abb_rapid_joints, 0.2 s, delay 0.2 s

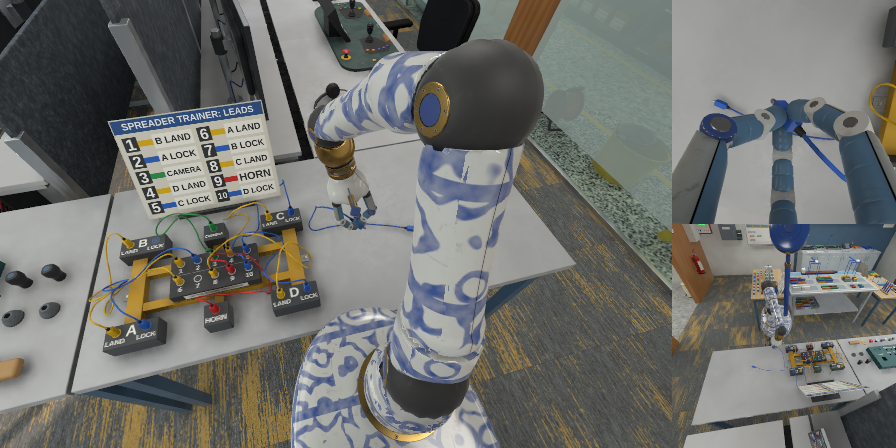R joints 18 20 28 115 -23 62 -34, 412 -14 1004, -18 -23 -96, 51 81 -29, 5, tips 0 -6 145, 12 5 146, -11 5 146. Torso joints 571. Base. Camera 11 134 1585, 56 -13 -81, -23 -97 0
MoveAbsJ [18.1,20.3,28.4,115.1,-23.3,62.3,-34.1], vmax, fine, tool0;
g_MoveTo 5.1;
Set_thumb [0.0,-6.5,144.6];
Set_index [12.0,4.8,146.4];
Set_middle [-11.4,4.8,146.5];
Set_torso [571.1];
Set_base [0.0,0.0,0.0];

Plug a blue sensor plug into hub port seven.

MoveAbsJ [15.1,18.2,34.0,114.7,-12.1,57.6,-32.3], vmax, fine, tool0;
g_MoveTo 0.0;
Set_thumb [0.0,-3.3,142.6];
Set_index [-6.2,0.3,137.1];
Set_middle [7.4,0.2,136.4];
Set_base [0.0,0.1,0.0];
